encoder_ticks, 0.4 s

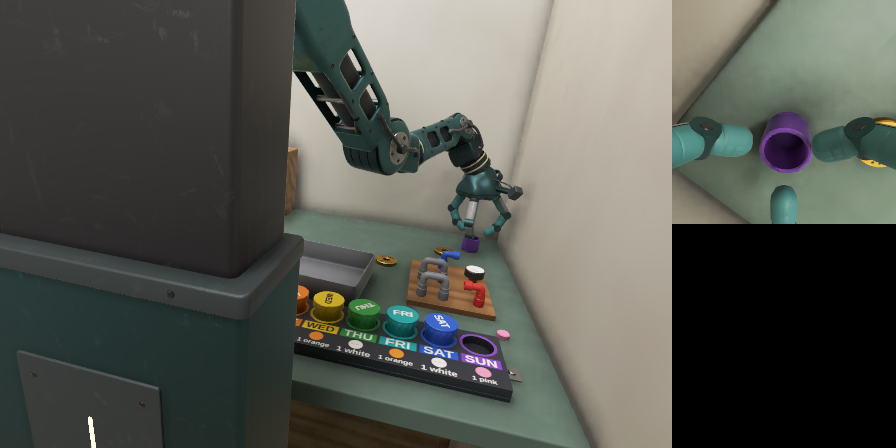R joints 29 41 61 -33 -70 -131, 552 -338 38, 3 -8 -100, -24 97 -8, 42, tips 0 -32 140, 25 14 136, -24 14 136. Torso joints 695. Base. Camera -356 -202 317, 93 19 -31, 23 -97 9
2381,2513,2738,1677,1249,561,42,0,-32,140,25,14,136,-24,14,136,695,0,0,2048

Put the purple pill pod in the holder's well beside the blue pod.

2381,2510,2706,1670,1278,580,46,0,-32,137,27,16,136,-27,16,137,695,0,0,2048
